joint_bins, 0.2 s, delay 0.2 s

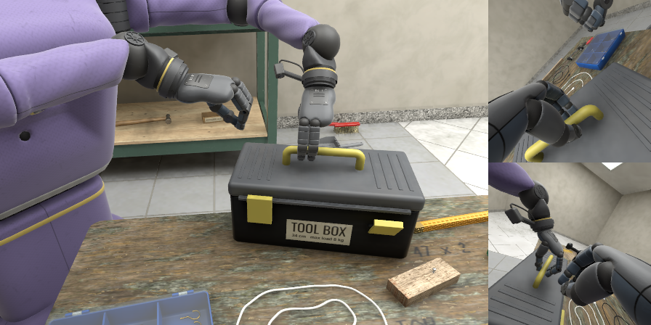R joints 110 -10 -91 88 -152 64 -87, 590 236 259, 20 41 -89, 87 35 35, 0, tips 16 36 104, 26 44 107, 7 44 107. L joints 113 63 -97 86 115 -52 -44, 668 342 181, -1 -2 -100, -55 83 -1, 15, tips 17 -27 106, 26 -58 107, 7 -58 107. Torso joints 42. Camera 977 -184 509, -57 64 -51, 76 65 -3

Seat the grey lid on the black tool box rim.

128 128 128 128 128 128 128 0 128 128 128 128 128 128 128 128 128 136 127 117 142 112 140 160 0 130 114 120 128 138 123 128 133 126 128
